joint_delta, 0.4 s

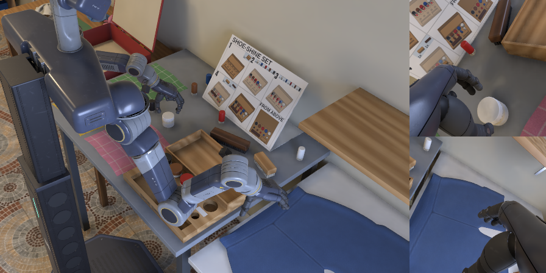R joints 66 37 1 105 33 -115 -35, 330 -521 223, 0 0 -100, 98 -17 0, 96, tips 15 -12 123, 21 106 124, 4 106 125, -13 107 122, -28 104 102. L joints 70 53 -106 114 36 -58 25, 428 143 77, 0 -1 -100, -89 46 0, 57, tips 15 -11 124, 24 -82 126, 6 -83 125, -10 -40 66, -21 -39 60. Torso joints 664. Base. Camera -339 -1125 1290, 44 59 -67, 82 -57 4

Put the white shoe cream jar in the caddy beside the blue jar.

L513477467471473534492502t500501500i500499500m500499500r500500500l500500500 B500500500
